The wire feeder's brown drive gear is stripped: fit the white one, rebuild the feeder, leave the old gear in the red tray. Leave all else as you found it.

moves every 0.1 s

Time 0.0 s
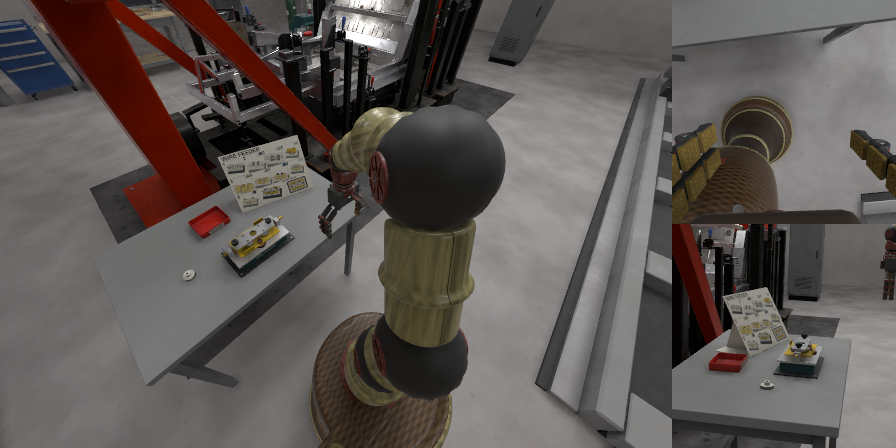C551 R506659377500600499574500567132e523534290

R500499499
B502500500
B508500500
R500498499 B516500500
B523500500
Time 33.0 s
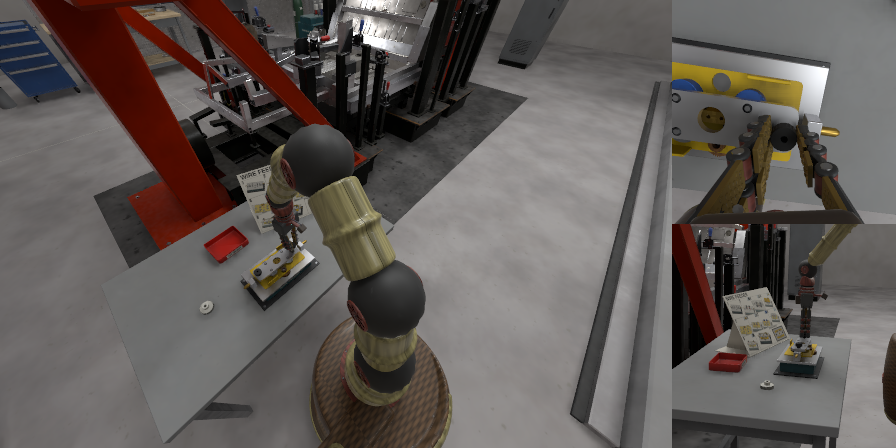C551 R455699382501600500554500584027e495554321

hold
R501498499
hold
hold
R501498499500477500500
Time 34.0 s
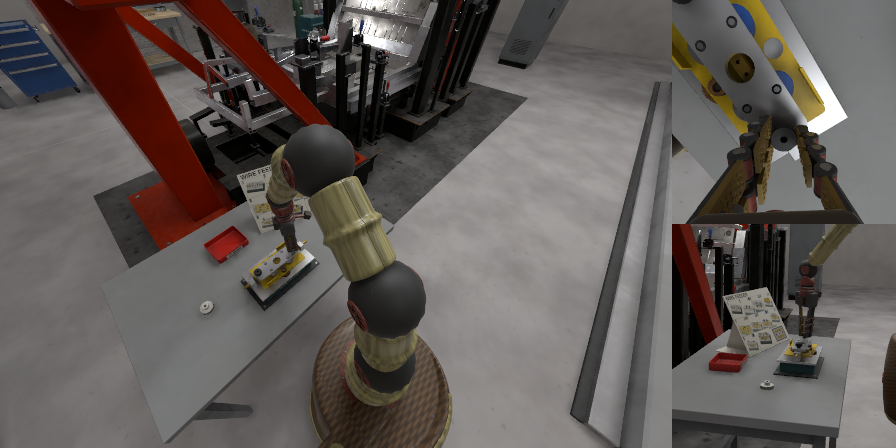C551 R456699382500600500464500593025e496554320

R501498499500441499500
R501498499500442499500
R501498499500442499500
R501498500500441499500
R501498500500441499500
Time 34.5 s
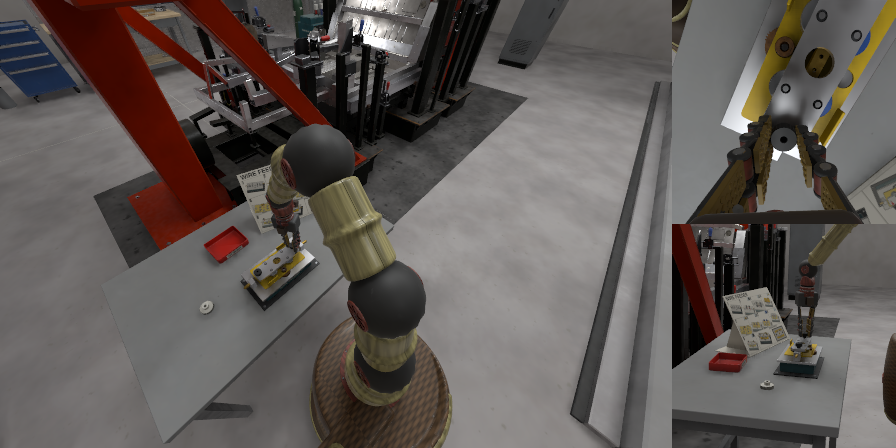C551 R456699382501600500401500516025e495554320

R501498499500445500500
R501495499500464500500
R501492499
hold
hold
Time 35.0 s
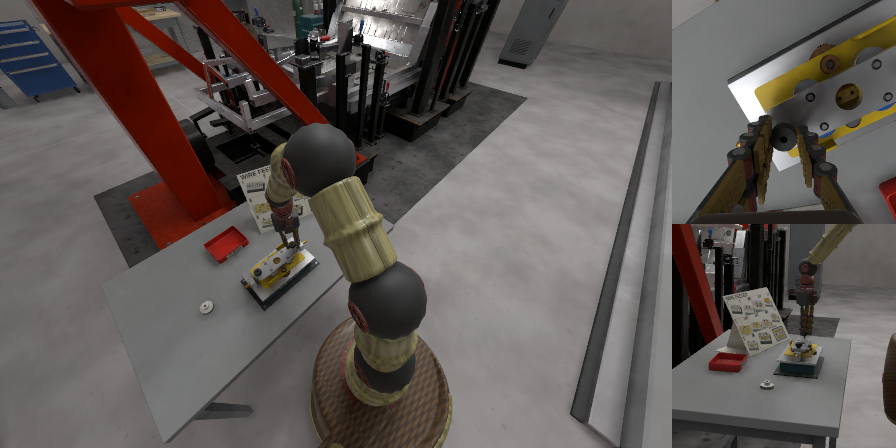C551 R456697382501600500407501464025e496553320

R501498500
hold
hold
hold
R501492500500502500500
R502484502500507500500
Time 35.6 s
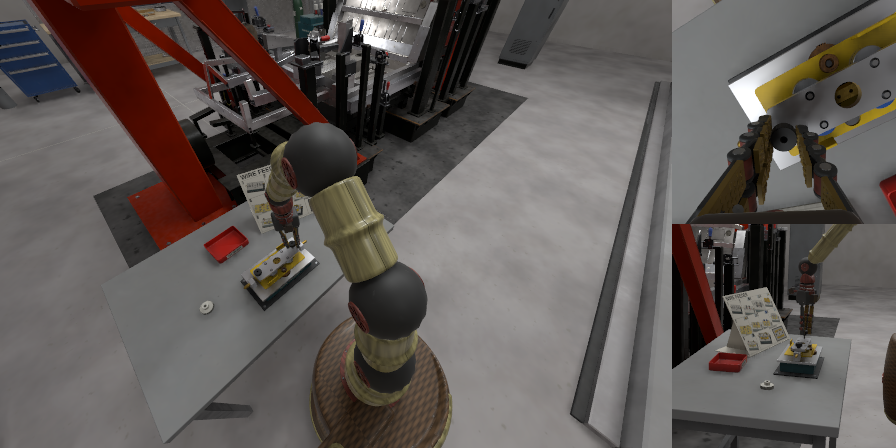C551 R456696382501600500406501465025e496553319

R504478508500521501500
R508478515500536501500
R512481524500548500500
R514486532500553500500
R515495537500555500500
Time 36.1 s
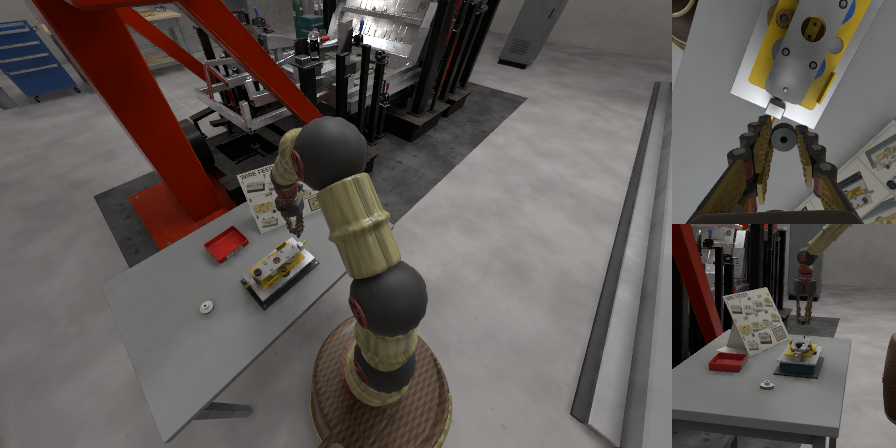C551 R460687394500600500408500538025e500551321

R517504537500556500500
R516515534501556500500
R514523529501556500500
R511531522501556500500
R508535517501557500500
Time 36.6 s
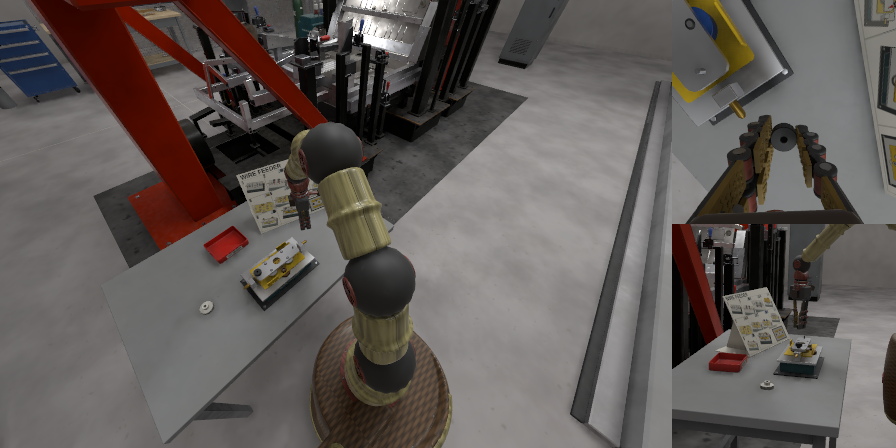C551 R467698409500600499483501599025e500560334

R506538511501556500500
R504539508501555500500
R503537504501553500500
R502534502501547500500
R501529500501532500500
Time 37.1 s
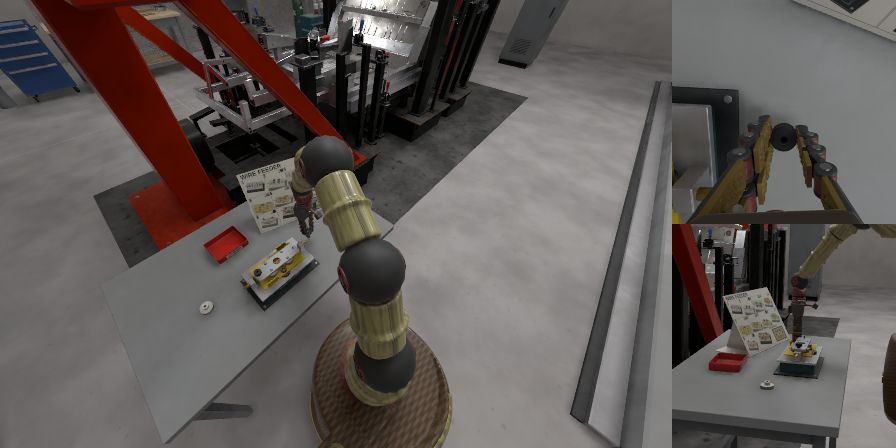C551 R468718412501600499567500574025e497572344

R500525498501517500500
R500519498501507500500
R500514499
R500506499
R500501499
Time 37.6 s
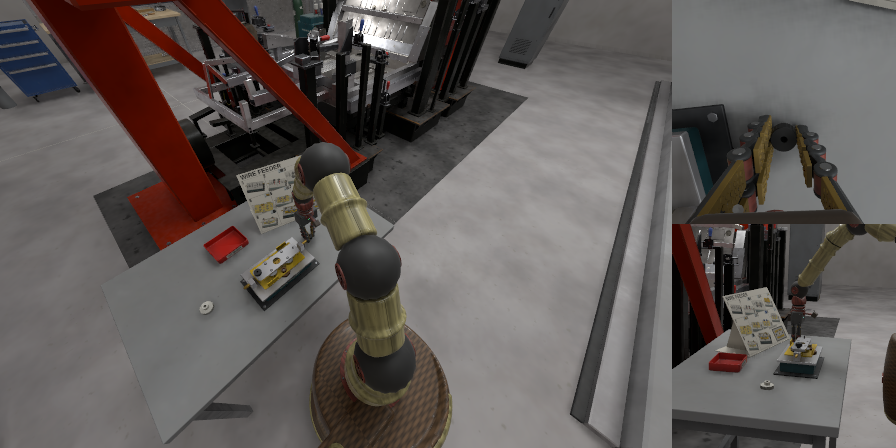C551 R468726412501600500574499567025e496578348

hold
hold
R500499499500500500514
R500499499500500500513e498500505
Re497502504
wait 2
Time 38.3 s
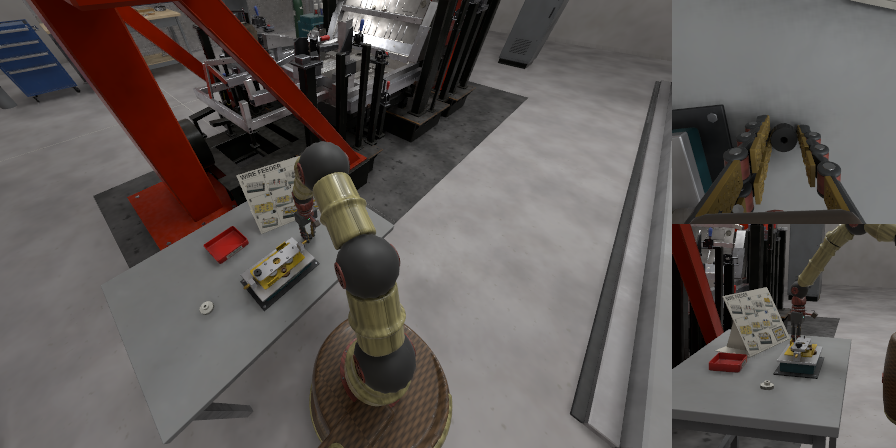C551 R468726413501600500574499567033e495578348

hold
R500493498
R500484498
R500470498500502501500
R499456497500507501500
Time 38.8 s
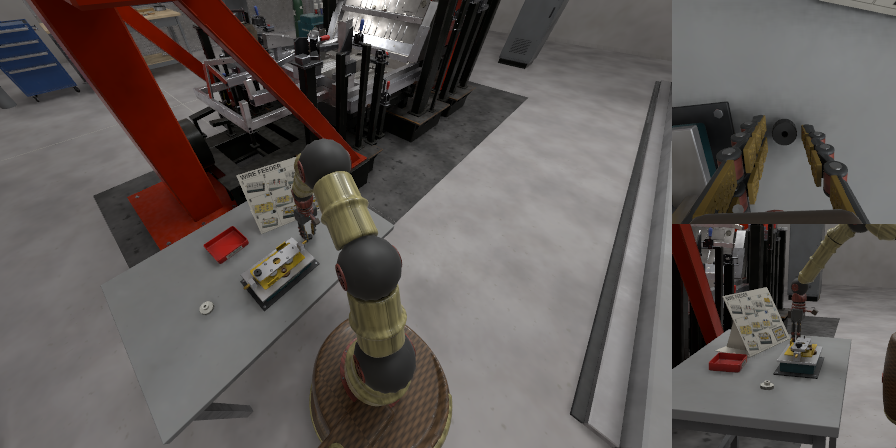C551 R468721412500600500575500567038e497574346

R496446493500518500500
R491441487500533500500
R485443478500544500500
R479447470499550500500
R473457461499552500500
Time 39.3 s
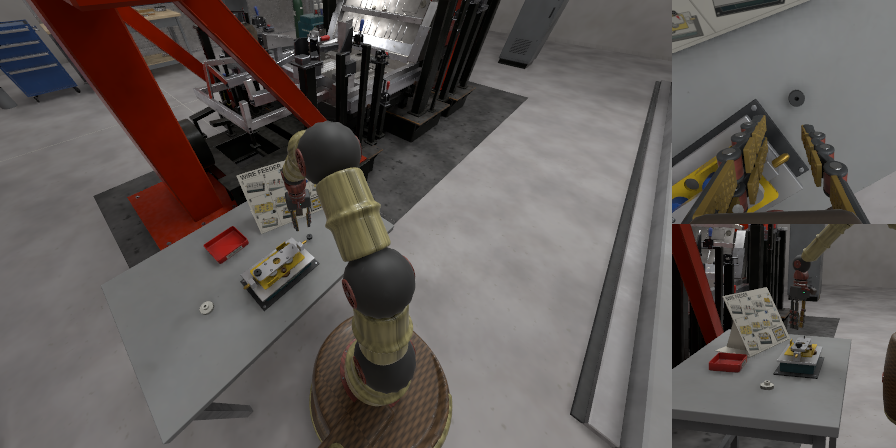C551 R463693405500600501599500514038e499557330

R469467455499553500500
R466478450499553500500
R464487448499552501500
R464495446499552501500
R464501446499552501500
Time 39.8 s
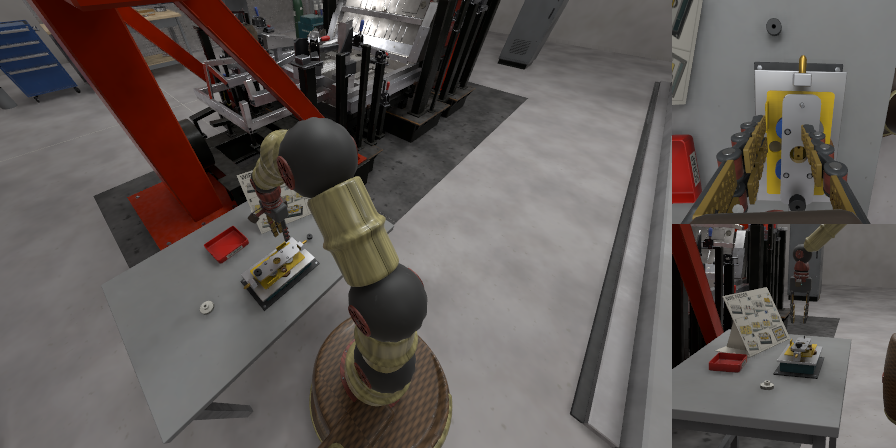C551 R448683383501600501576500435038e495549314

R465507447499552501500
R466512449499553501500
R469515454499552501500
R474516461499551501500
R482516471499543502500
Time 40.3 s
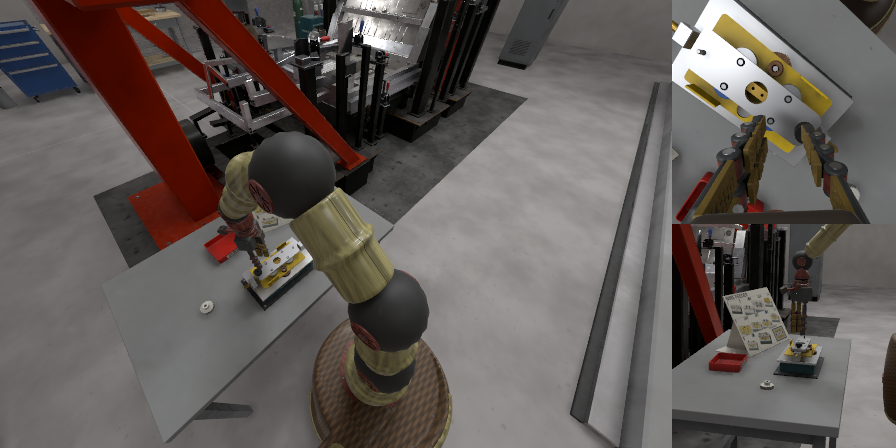C551 R430689357502600501485501401038e488549306

R489513482500531502500
R495509491500517501500
R499503496499507501500
R501500499
R502498500500500500500
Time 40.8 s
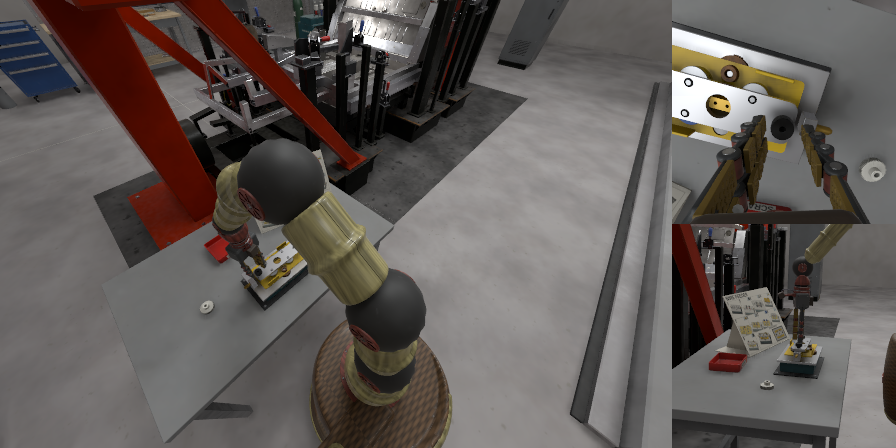C551 R426694351500600500456500410038e485550305

hold
hold
hold
R501501501500500501500
R501505501499501501500
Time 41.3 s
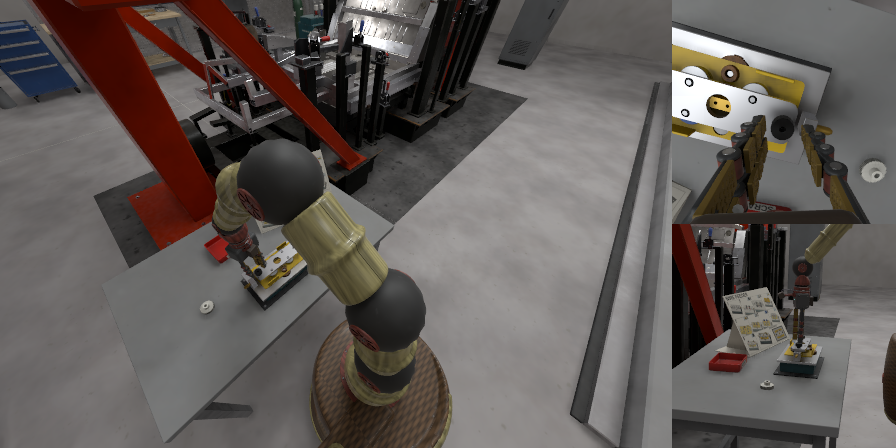C551 R426694352500600500456501410038e485551305

R502508500
R501509500
R501508500
R501507500501500500480
R502504500
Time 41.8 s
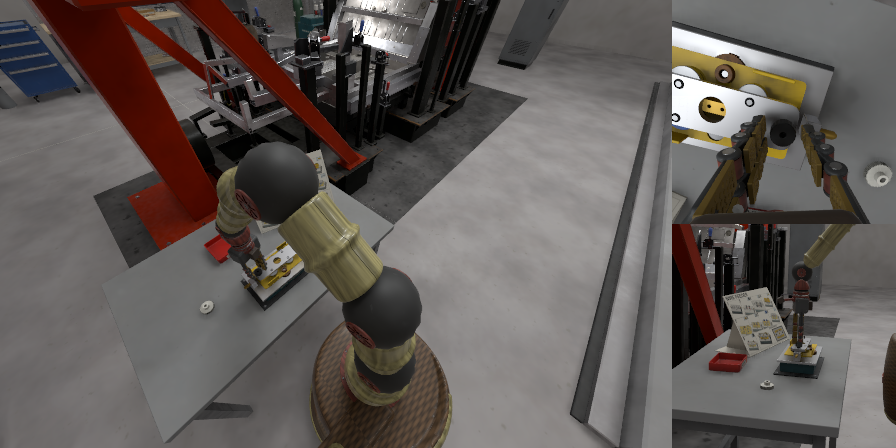C551 R426699352500600500455500411038e483553307

R502502499500500501500
hold
hold
hold
hold
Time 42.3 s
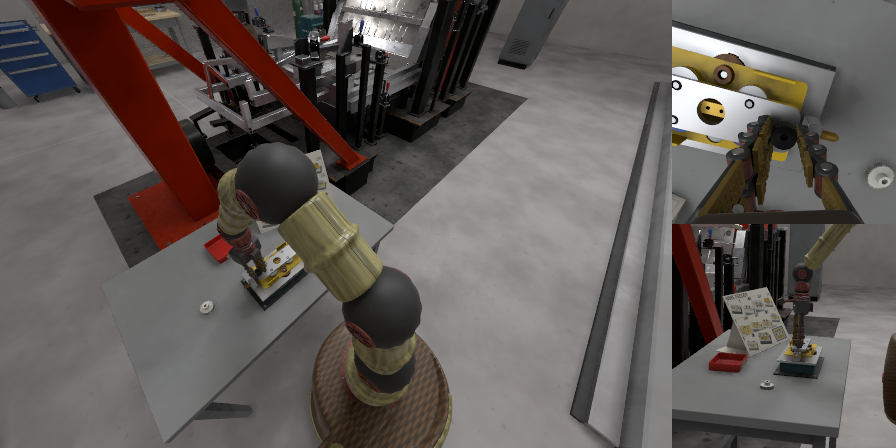C551 R426700352500600500455500411026e483553307

hold
hold
R501499499500477500500
R501498499500453500500
R501498499500442500500
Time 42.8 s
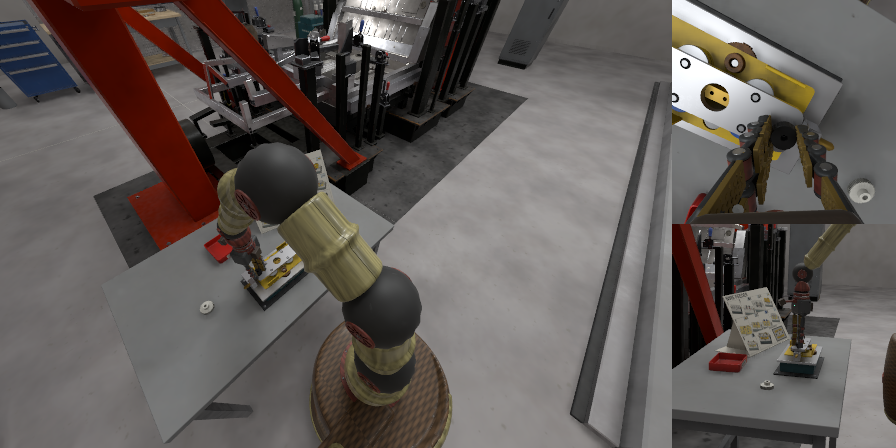C551 R426700351500600500485500401026e482553307

R501498499501441500500
R501498500501441500500
R501498500501440500500
R501498500501441500500
R501498500501441500500
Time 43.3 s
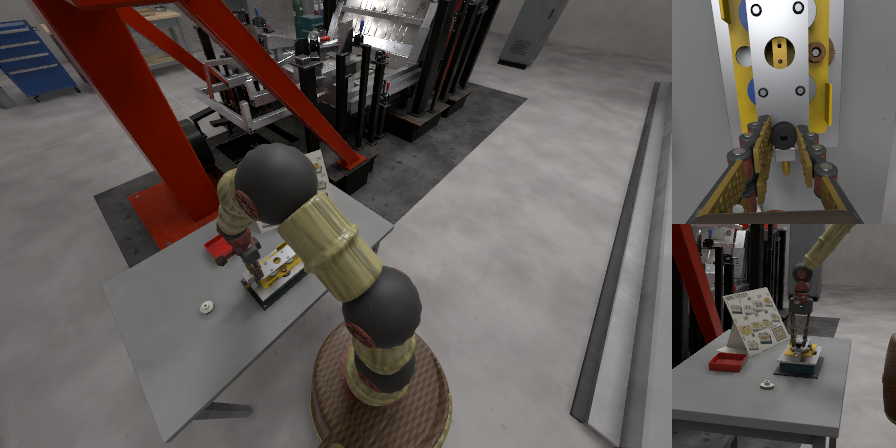C551 R426700352500600500571500430026e482553307

R500498500500441500500
R500498500500441501500
R500498500500442501500
R500498500500442500500
R500498500500441501500
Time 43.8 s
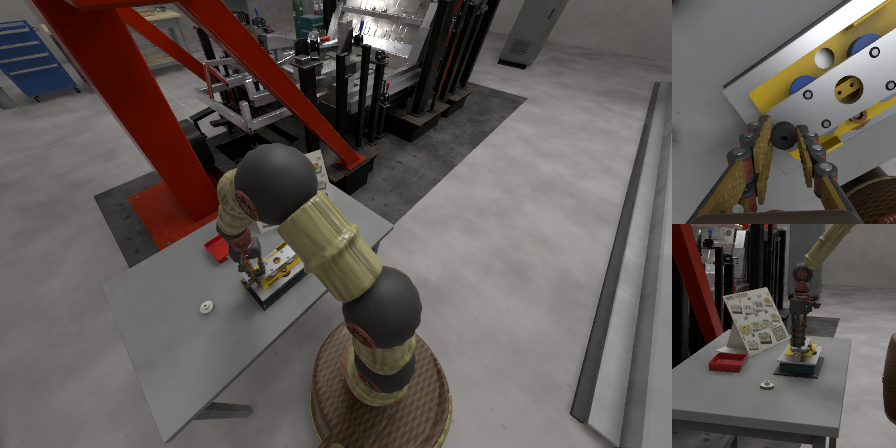C551 R426700351500600500593500536026e482553307

R500498500500441501500
R499498500500441500500
R499498500500441501500
R499498500500441501500
R499498500501441501500
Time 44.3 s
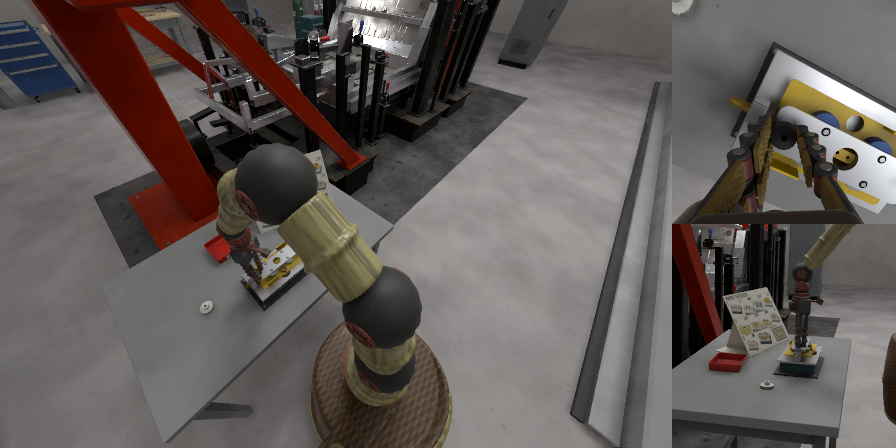C551 R426700352500600500515500599026e482554307

R499498499500442501500
R499498499500442501500
R499498499500441501500
R499498499500441501500
R499498499500441501500
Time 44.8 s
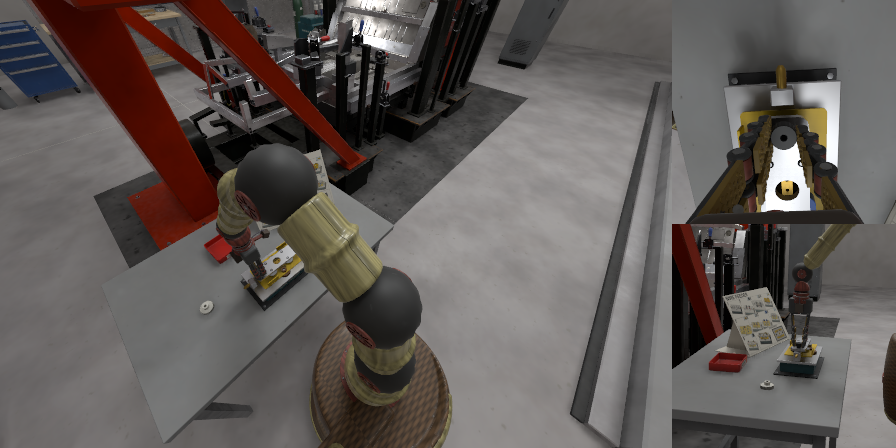C551 R426700352501600500422501563026e482554307

R500498499500441501500
R500498499500441501500
R500498498500442501500
R500498498500442501500
R500498498500445501514
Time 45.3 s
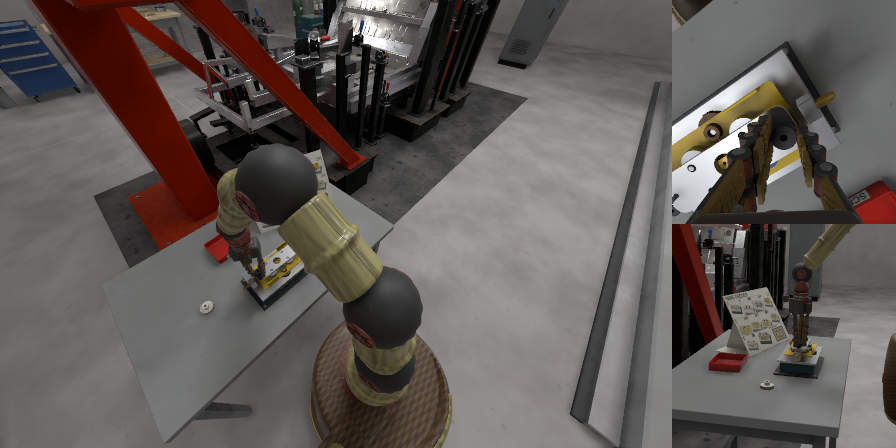C551 R426700352501600500403501474026e482554307

R500499499500464501510
hold
R501499499500498501500
hold
hold
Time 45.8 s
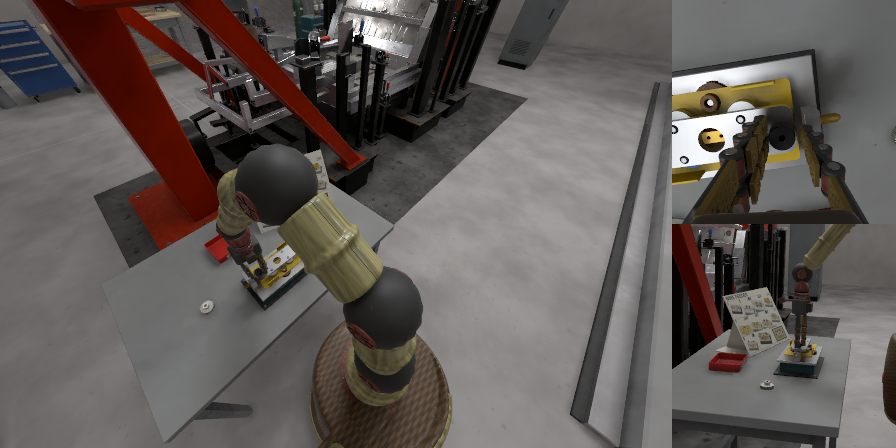C551 R426700352500600500423500436036e483554307

R502498500500504500500
R502498500500523500500
R501498500500545500500
R501498500500557501500
R501498500500559501500
